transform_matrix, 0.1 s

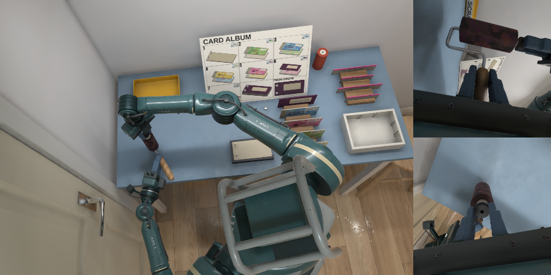R 588 -12 971, -2 1 -100, 3 -100 -1, 23. L 510 16 895, 47 -88 -2, 1 -1 100, 21. Base. Camera 37 161 2119, 29 -24 -93, -76 -64 -7
right matrix: 0.999 0.033 -0.022 0.588 0.033 -0.999 0.012 -0.012 -0.022 -0.013 -1.000 0.971; gripper: 0.023
left matrix: 0.882 0.013 0.470 0.510 0.471 -0.013 -0.882 0.016 -0.005 1.000 -0.018 0.895; gripper: 0.021
base: 0.000 0.000 0.000

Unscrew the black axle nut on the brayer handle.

right matrix: 0.892 0.452 -0.023 0.588 0.453 -0.892 0.010 -0.011 -0.016 -0.019 -1.000 0.970; gripper: 0.038
left matrix: 0.882 0.011 0.472 0.510 0.472 -0.011 -0.881 0.016 -0.004 1.000 -0.015 0.895; gripper: 0.000
